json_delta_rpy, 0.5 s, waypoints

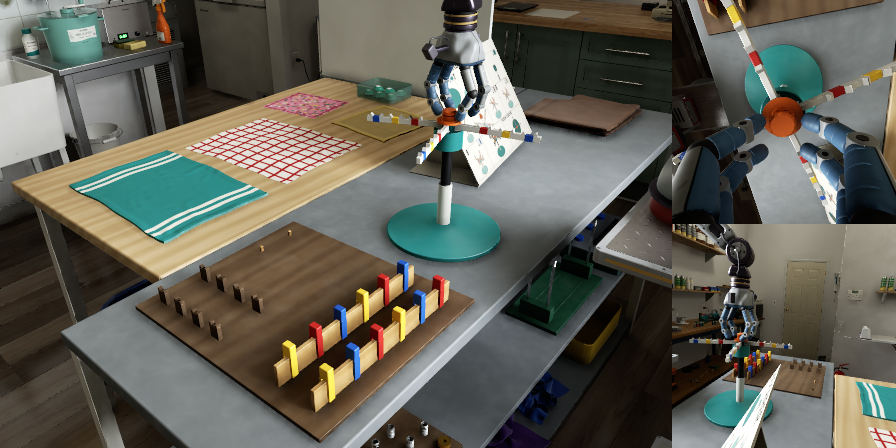R 654 120 1131, -1 0 -100, 99 -13 0, 36, tips 19 -26 147, 18 26 147, -18 25 147, -18 -26 146. Base. Camera 80 1076 1499, 60 -63 -49, -74 -67 -4

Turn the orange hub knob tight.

{"arm": {"position": {"x": 16.5, "y": 7.5, "z": 0.2}, "rotation": {"roll": 0.3, "pitch": -0.1, "yaw": 64.1}, "thumb": {"thumb_x": 0.0, "thumb_y": 0.2, "thumb_z": 0.7}, "index": {"index_x": 0.0, "index_y": -0.1, "index_z": 0.1}, "middle": {"middle_x": 0.0, "middle_y": 0.3, "middle_z": 0.1}, "ring": {"ring_x": 0.0, "ring_y": 0.4, "ring_z": 0.1}}, "base": {"forward": 0.0, "left": 0.2, "turn_left": 0.0}}
